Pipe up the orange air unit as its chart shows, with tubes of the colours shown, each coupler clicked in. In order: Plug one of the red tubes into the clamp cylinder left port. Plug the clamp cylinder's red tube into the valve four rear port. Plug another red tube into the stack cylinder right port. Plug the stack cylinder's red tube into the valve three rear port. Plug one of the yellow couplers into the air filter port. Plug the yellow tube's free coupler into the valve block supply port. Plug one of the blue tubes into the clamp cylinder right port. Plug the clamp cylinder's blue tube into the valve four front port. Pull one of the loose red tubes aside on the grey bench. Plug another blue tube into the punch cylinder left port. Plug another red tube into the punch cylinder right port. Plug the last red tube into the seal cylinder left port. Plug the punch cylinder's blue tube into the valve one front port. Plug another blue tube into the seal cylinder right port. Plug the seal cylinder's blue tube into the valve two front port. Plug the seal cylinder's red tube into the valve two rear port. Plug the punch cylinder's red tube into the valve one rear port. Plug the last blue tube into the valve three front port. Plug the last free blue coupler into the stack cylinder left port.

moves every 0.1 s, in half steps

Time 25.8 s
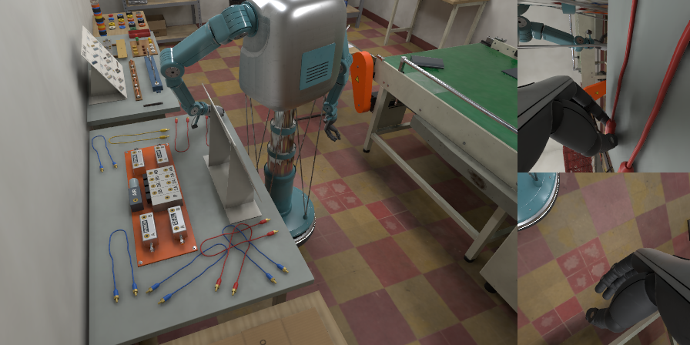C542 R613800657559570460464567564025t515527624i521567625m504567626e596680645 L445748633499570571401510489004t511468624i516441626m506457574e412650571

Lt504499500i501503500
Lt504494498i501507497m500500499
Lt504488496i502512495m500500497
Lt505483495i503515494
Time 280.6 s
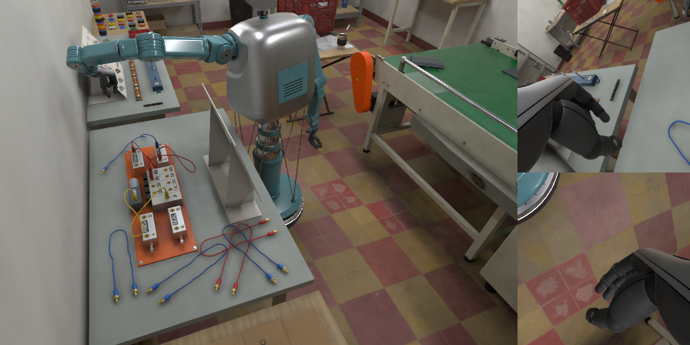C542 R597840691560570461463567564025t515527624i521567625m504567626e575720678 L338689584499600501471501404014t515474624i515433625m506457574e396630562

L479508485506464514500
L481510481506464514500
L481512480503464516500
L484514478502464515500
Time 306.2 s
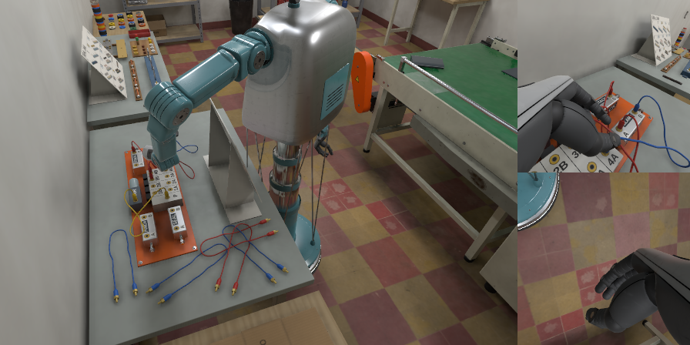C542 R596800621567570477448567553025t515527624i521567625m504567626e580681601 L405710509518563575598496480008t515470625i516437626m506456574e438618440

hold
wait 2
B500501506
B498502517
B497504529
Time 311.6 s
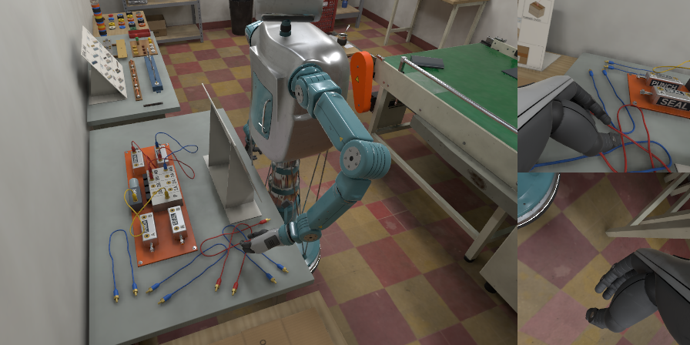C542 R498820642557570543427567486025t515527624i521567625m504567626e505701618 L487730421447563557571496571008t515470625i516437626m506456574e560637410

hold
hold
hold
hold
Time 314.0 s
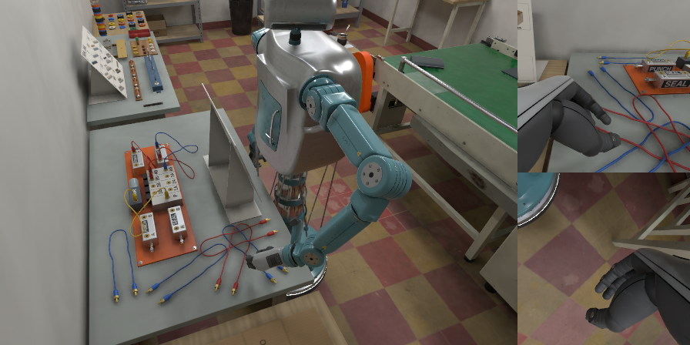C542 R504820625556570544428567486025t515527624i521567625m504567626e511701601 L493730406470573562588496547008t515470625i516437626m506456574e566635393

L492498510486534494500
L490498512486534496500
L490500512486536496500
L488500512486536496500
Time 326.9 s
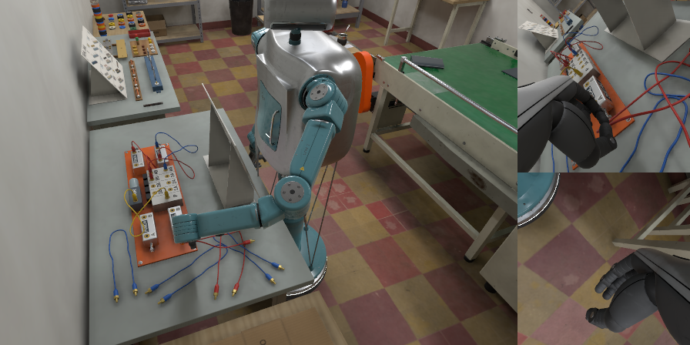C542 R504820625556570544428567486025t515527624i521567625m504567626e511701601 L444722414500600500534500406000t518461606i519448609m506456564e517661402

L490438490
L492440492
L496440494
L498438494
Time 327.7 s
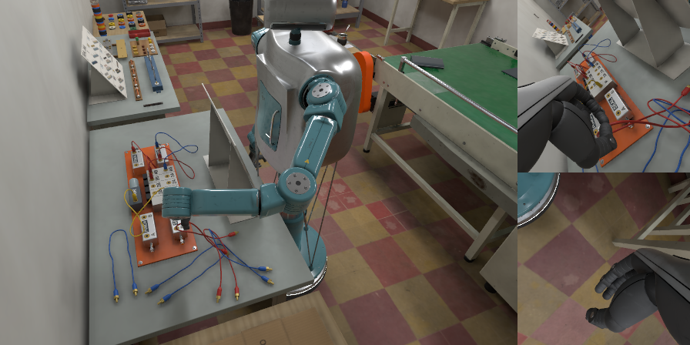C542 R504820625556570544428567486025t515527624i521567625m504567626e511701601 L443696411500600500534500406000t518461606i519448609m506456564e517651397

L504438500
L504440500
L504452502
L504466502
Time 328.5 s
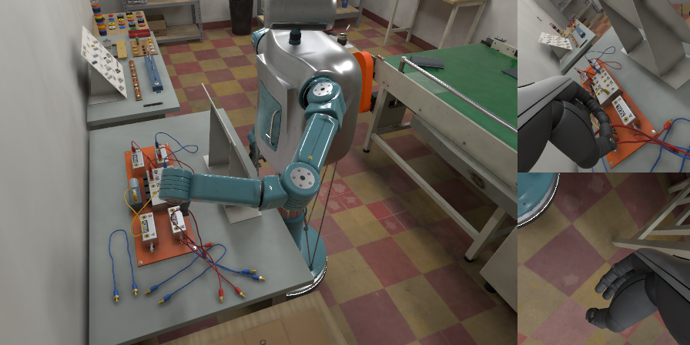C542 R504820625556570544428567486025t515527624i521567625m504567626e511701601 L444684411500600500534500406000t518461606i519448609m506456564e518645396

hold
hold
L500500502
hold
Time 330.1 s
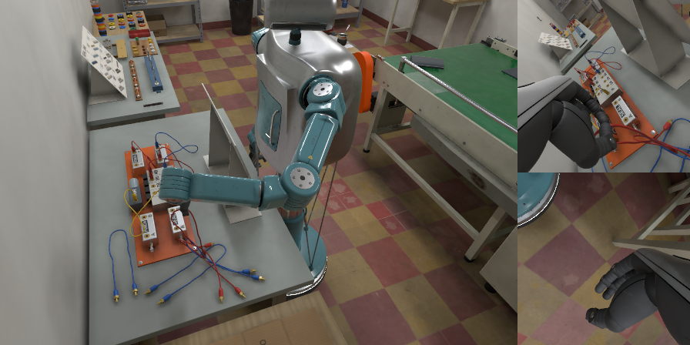C542 R504820625556570544428567486025t515527624i521567625m504567626e511701601 L444684412500600500534500406000t518461606i519448609m506456564e518645396

hold
hold
hold
hold
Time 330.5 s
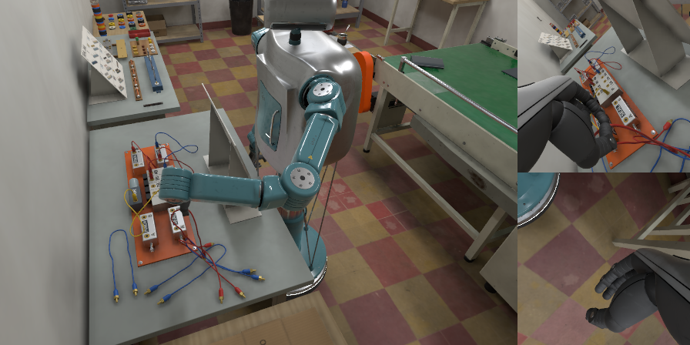C542 R504820625556570544428567486025t515527624i521567625m504567626e511701601 L444684412500600500534500406000t518461606i519448609m506456564e518645396

hold
hold
hold
hold
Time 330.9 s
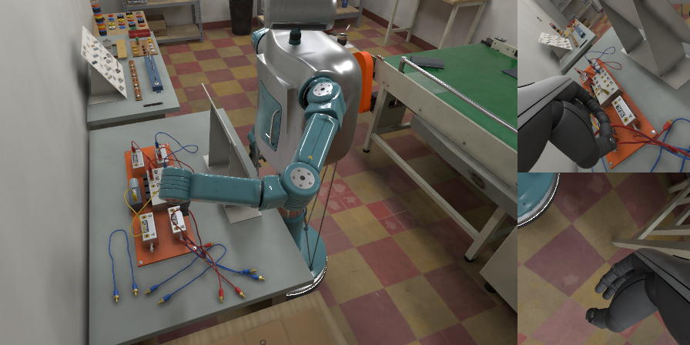C542 R504820625556570544428567486025t515527624i521567625m504567626e511701601 L444684412500600500534500406000t518461606i519448609m506456564e518645396

hold
hold
hold
hold
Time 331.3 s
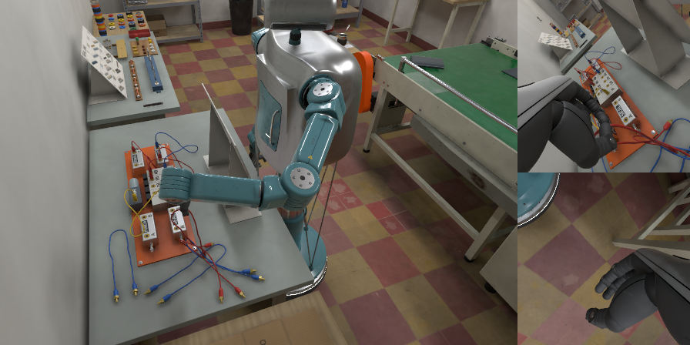C542 R504820625556570544428567486025t515527624i521567625m504567626e511701601 L444684412500600500534500406000t518461606i519448609m506456564e518645396

hold
hold
hold
hold
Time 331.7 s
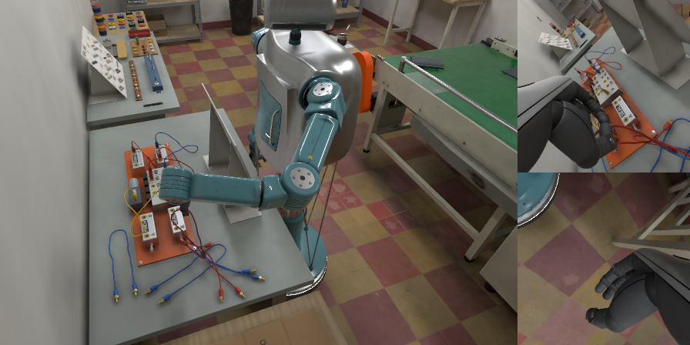C542 R504820625556570544428567486025t515527624i521567625m504567626e511701601 L444684412500600500534500406000t518461606i519448609m506456564e518645396

hold
hold
hold
hold
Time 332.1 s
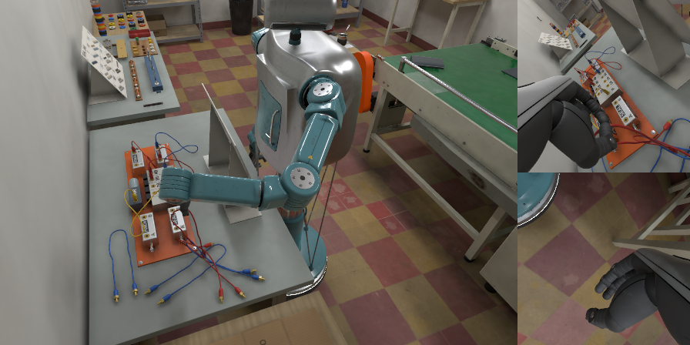C542 R504820625556570544428567486025t515527624i521567625m504567626e511701601 L444684412500600500534500406000t518461606i519448609m506456564e518645396

hold
hold
hold
L494516496498500504500
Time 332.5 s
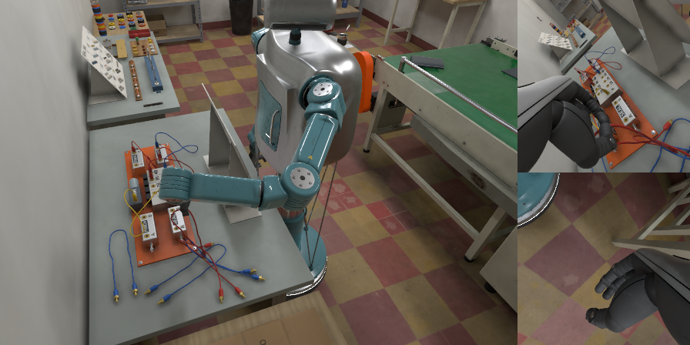C542 R504820625556570544427567486025t515527624i521567625m504567626e511701601 L444684412500600500534500406000t518461606i519448609m506456564e518645396

L486532490496500508500
L478546485496500514500
L471550483495500518500
L465552481493500520500
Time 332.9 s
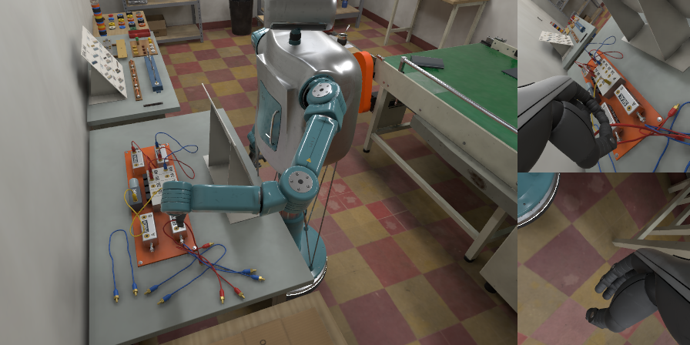C542 R504820625556570544427567486025t515527624i521567625m504567626e511701601 L438694408489599496534500406000t518461606i519448609m506456564e518649397

L461550481491500520500
L457546481491500522500
L453544481491500524500
L453544481491500526500
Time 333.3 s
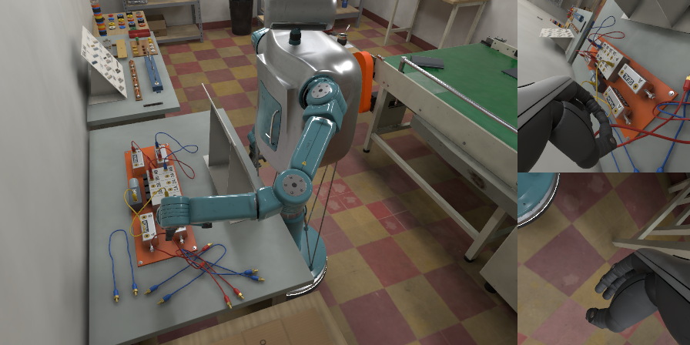C542 R504820625556570544428567486025t515527624i521567625m504567626e511701601 L428703404473596490534500406000t518461606i519448609m506456564e515653399

L457546483491500526500
L462550485491500524500
L468558487491498524500
L476562489491498522500
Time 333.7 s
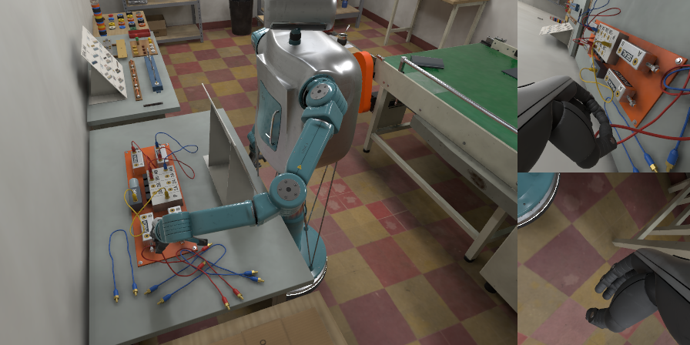C542 R504820625556570544428567486025t515527624i521567625m504567626e511701601 L420714401457589484534500406000t518461606i519448609m506456564e513659403

L486566490493500520500
L494568494493500520500
L502570498493500520500
L508570500493500518500
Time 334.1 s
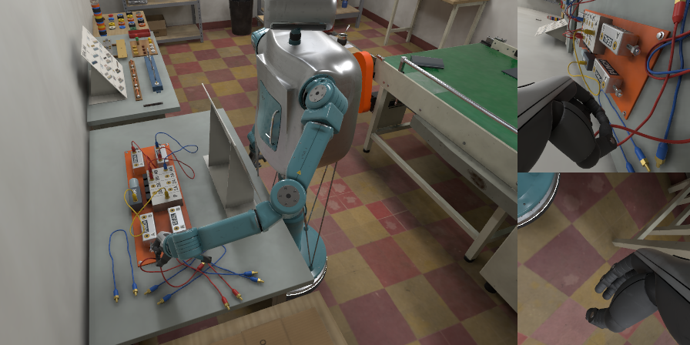C542 R504820625556570544427567486025t515527624i521567625m504567626e511701601 L419728400445581480534500406000t518461606i519448609m506456564e515667406

L514568502494500516500
L518568503494500512500
L520564505496500510500
L516552506498500508500
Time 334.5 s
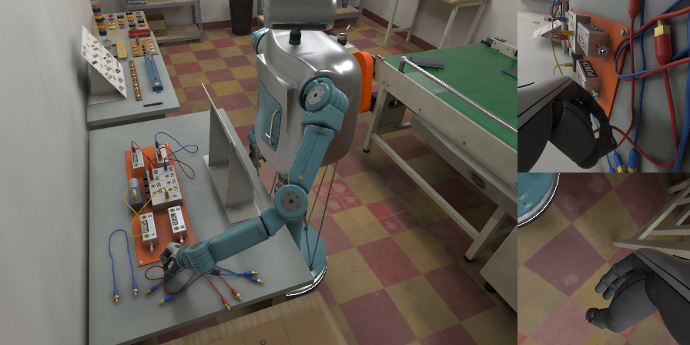C542 R504820625556570544427567486025t515527624i521567625m504567626e511701601 L422742400438576478534500406000t518461606i519448608m506456564e517675411

L512536506498500506500
L508518502t500500499i500500498m500500502
Lt500507501i499491499m500500506
Lt500512500i498486499m500500506
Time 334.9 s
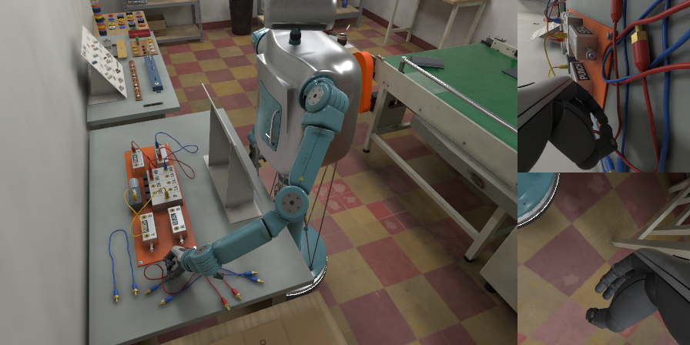C542 R504820625556570544427567486025t515527624i521567625m504567626e511701601 L424745401437574477534500406000t518464607i519443607m507456568e518678413

Li498487501m500500504
Lm500500502
Lm500500504
Li500499500
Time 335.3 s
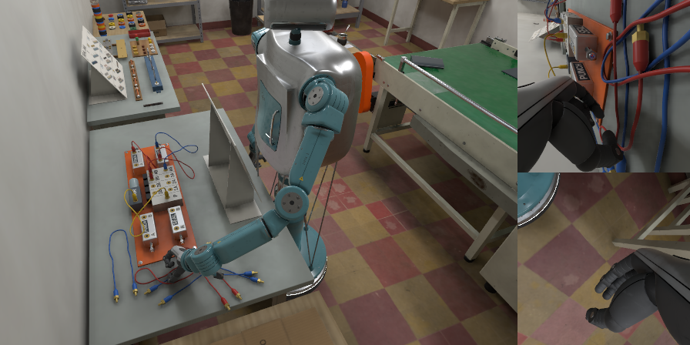C542 R504820625556570544428567486025t515527624i521567625m504567626e511701601 L424745401437574477534500406013t518473606i517433608m507456573e518677413

hold
hold
hold
hold
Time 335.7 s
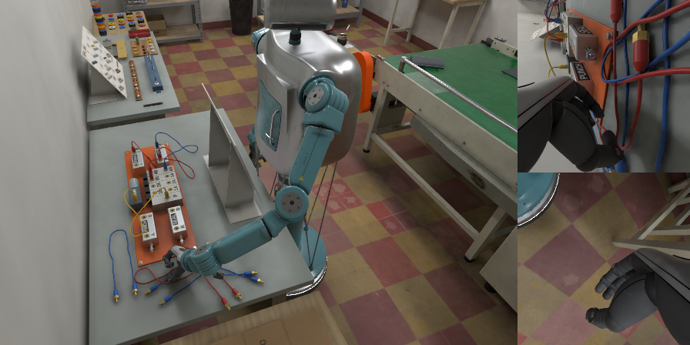C542 R504820625556570544427567486025t515527624i521567625m504567626e511701601 L423745401437574477534500406013t518473606i517433608m506456574e518677413

hold
L500496500
L500490500
L504476502
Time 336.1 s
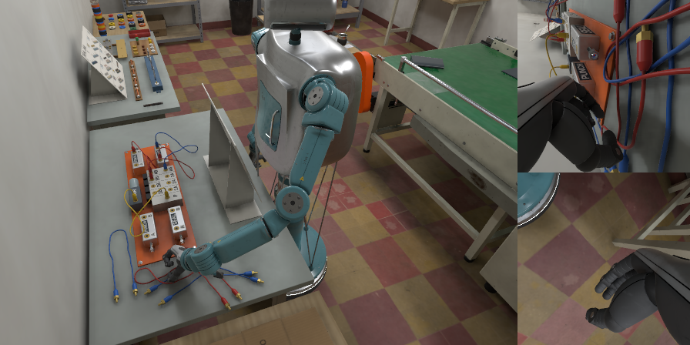C542 R504820625556570544428567486025t515527624i521567625m504567626e511701601 L423744401437574477534500406013t518473606i517433608m506456574e519677412

L510458502
L524438497
L538424493
L558418486
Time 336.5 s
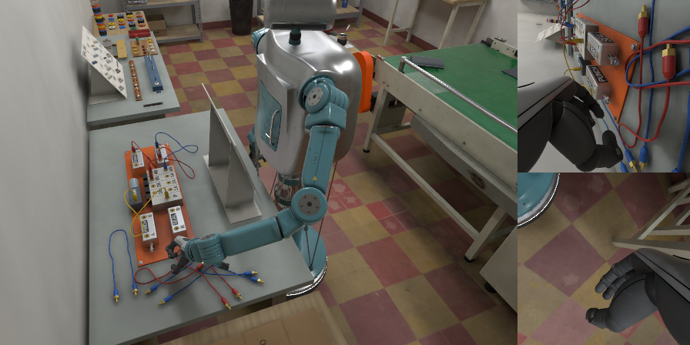C542 R504820625556570544428567486025t515527624i521567625m504567626e511701601 L430730400437574477534500406013t518473606i517433608m506456574e529672404

L570424484
L548450489
L518480495
hold
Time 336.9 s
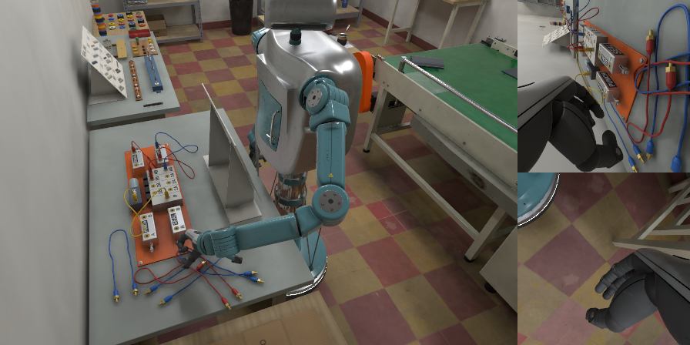C542 R504820625556570544427567486025t515527624i521567625m504567626e511701601 L438721398437574477534500406013t518473606i517433608m506456574e540664398

hold
hold
hold
hold
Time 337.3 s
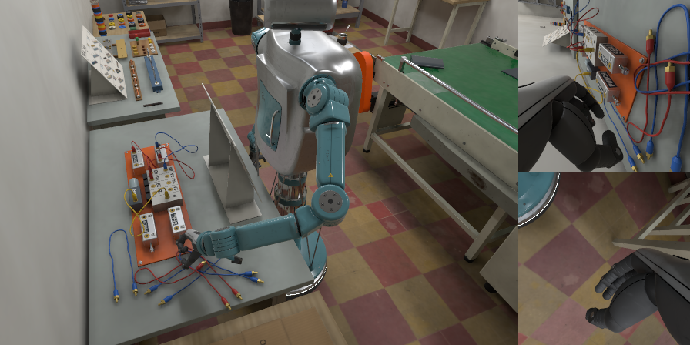C542 R504820625556570544427567486025t515527624i521567625m504567626e511701601 L438721398437574477534500406013t518473606i517433608m506456574e540664398

hold
hold
hold
hold
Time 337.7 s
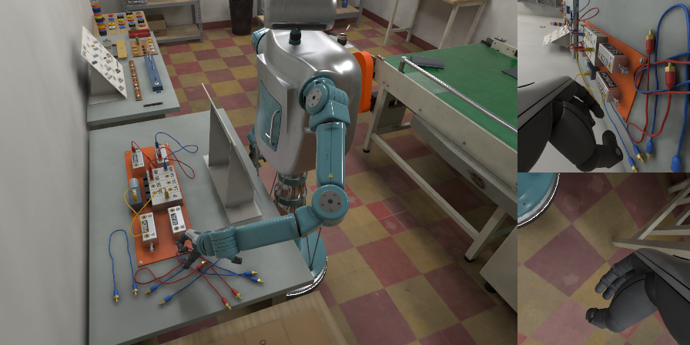C542 R504820625556570544428567486025t515527624i521567625m504567626e511701601 L438721398437574477534500406013t518473606i517433608m506456574e540664398

hold
hold
hold
hold
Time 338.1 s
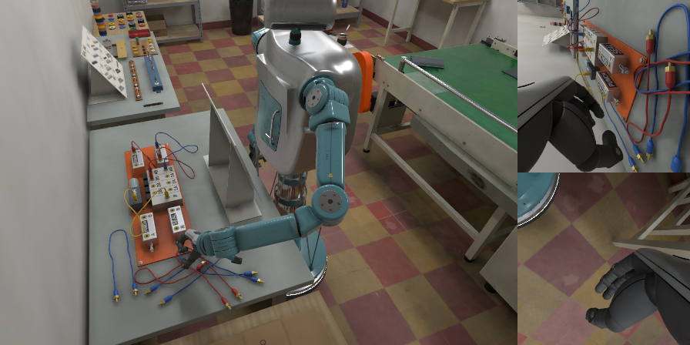C542 R504820625556570544428567486025t515527624i521567625m504567626e511701601 L438721398437574477534500406013t518473606i517433608m506456574e540664398

hold
hold
hold
hold
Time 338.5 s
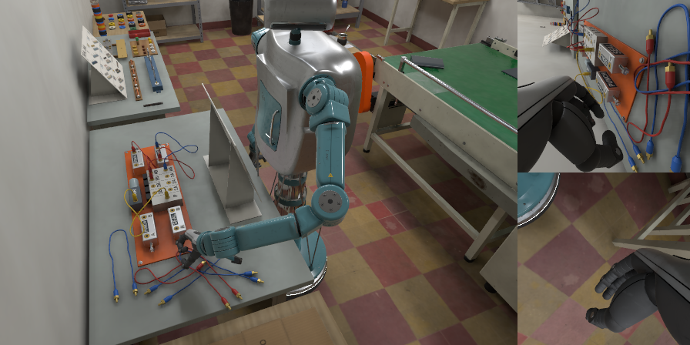C542 R504820625556570544428567486025t515527624i521567625m504567626e511701601 L438721398437574477534500406013t518473606i517433608m506456574e540664398

hold
hold
hold
hold
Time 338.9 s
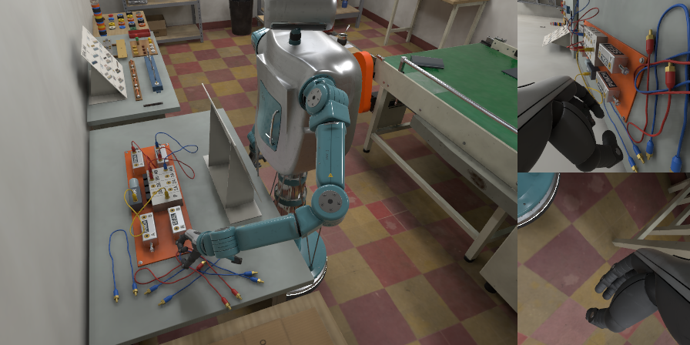C542 R504820625556570544428567486025t515527624i521567625m504567626e511701601 L438721398437574477534500406013t518473606i517433608m506456574e540664398

hold
hold
hold
hold
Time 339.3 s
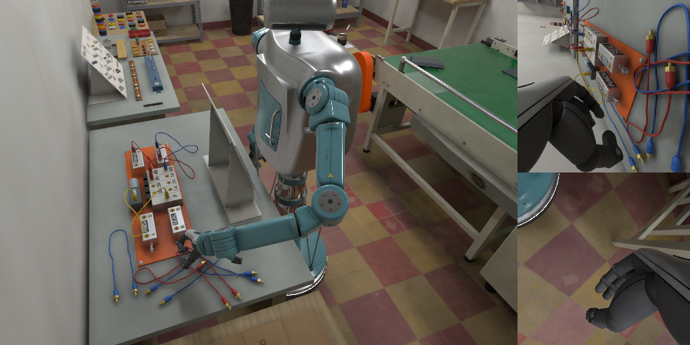C542 R504820625556570544428567486025t515527624i521567625m504567626e511701601 L438721398437574477534500406013t518473606i517433608m506456574e540664398

hold
hold
hold
hold
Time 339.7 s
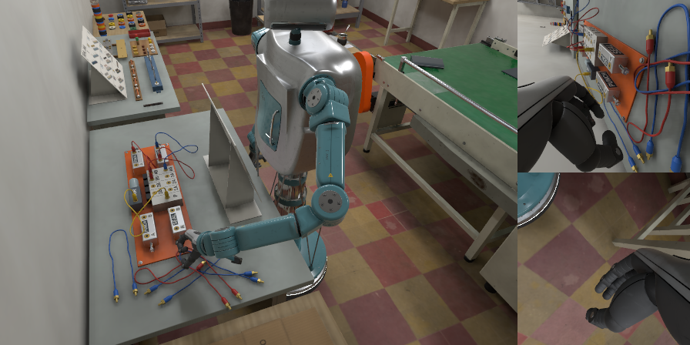C542 R504820625556570544428567486025t515527624i521567625m504567626e511701601 L438721398437574477534500406013t518473606i517433608m506456574e540664398

hold
hold
hold
hold
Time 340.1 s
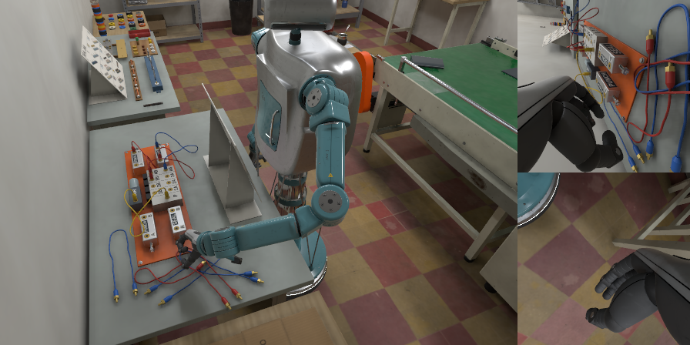C542 R504820625556570544428567486025t515527624i521567625m504567626e511701601 L438721398437574477534500406013t518473606i517433608m506456574e540664398

hold
hold
hold
hold
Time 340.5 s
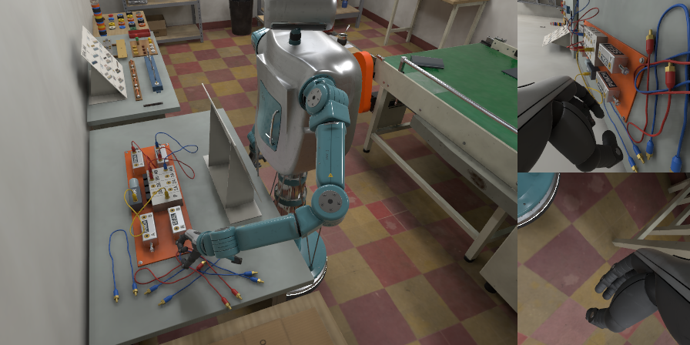C542 R504820625556570544428567486025t515527624i521567625m504567626e511701601 L438721398437574477534500406013t518473606i517433608m506456574e540664398

hold
hold
hold
hold
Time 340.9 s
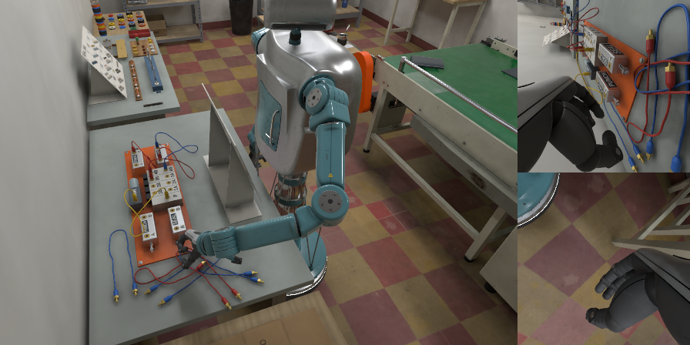C542 R504820625556570544428567486025t515527624i521567625m504567626e511701601 L438721398437574477534500406013t518473606i517433608m506456574e540664398

hold
hold
hold
hold
